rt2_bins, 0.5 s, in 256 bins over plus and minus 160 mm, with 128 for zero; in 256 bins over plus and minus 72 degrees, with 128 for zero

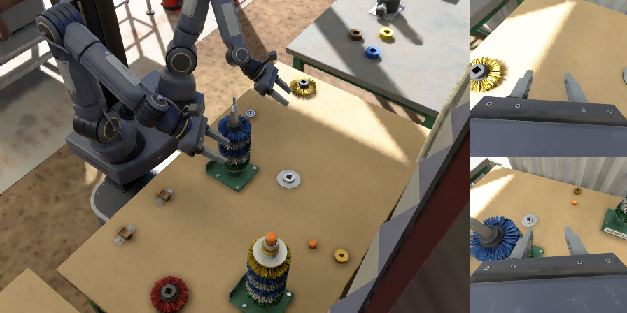R 478 -109 963, 70 40 -59, 49 -87 -1, 55. L 437 310 827, 73 28 -62, 36 -93 0, 55. Base. Camera 971 -731 1894, -37 52 -77, 81 59 0

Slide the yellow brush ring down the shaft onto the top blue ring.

0 177 114 117 127 129 119 128 108 214 111 128 128 179 127 128 128 128
